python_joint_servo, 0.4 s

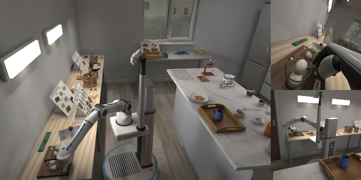R joints -41 62 56 -85 123 107, 651 258 58, 19 -30 -93, -14 -95 28, 10, tips 21 51 176, 30 82 178, 6 83 178, -16 62 160, -25 46 102. Torso joints 472. Base. Camera 446 1437 1242, -29 -83 -47, -95 32 1
arm.servo_j([-0.709, 1.073, 0.979, -1.475, 2.147, 1.862])
arm.gripper.move(0.010)
arm.move_thumb(0.021, 0.051, 0.176)
arm.move_index(0.030, 0.082, 0.178)
arm.move_middle(0.006, 0.083, 0.178)
arm.move_ring(-0.016, 0.062, 0.160)
arm.move_little(-0.025, 0.046, 0.102)
torso.move(0.472)
base.move(0.000, 0.000, 0.000)

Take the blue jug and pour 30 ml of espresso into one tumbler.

arm.servo_j([-0.769, 0.906, 1.167, -1.457, 2.181, 1.894])
arm.move_index(0.030, 0.083, 0.178)
arm.move_little(-0.024, 0.046, 0.102)
